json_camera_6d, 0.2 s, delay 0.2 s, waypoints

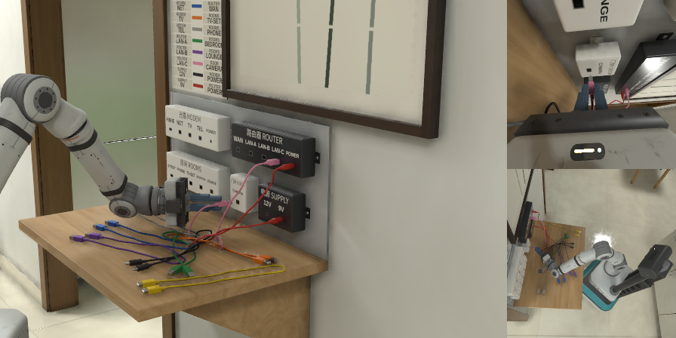R -88 81 1771, 99 3 -13, 0 -97 -23, 10. Base. Camera 564, 0 -97 -23
{"arm": {"position": [-0.088, 0.081, 1.771], "rotation": [0.130, -0.224, 0.966, -0.003, -0.974, -0.225], "gripper": 0.010}, "base": [0.000, 0.000, 0.000]}

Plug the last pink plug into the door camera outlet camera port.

{"arm": {"position": [-0.087, 0.084, 1.773], "rotation": [0.129, -0.225, 0.966, -0.001, -0.974, -0.227], "gripper": 0.000}, "base": [0.000, 0.000, 0.000]}
